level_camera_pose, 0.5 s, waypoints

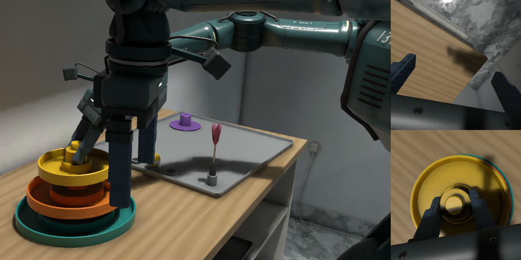R -207 371 885, -44 86 -24, -48 0 88, 38. L -53 236 515, 0 100 0, -13 0 -99, 110. Base. Camera 511, 2 33 94, 100 -7 0
R448593471456586476452500588038 L487559379500600500487500401110 B500500500

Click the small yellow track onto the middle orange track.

R448600471456586476452499588001
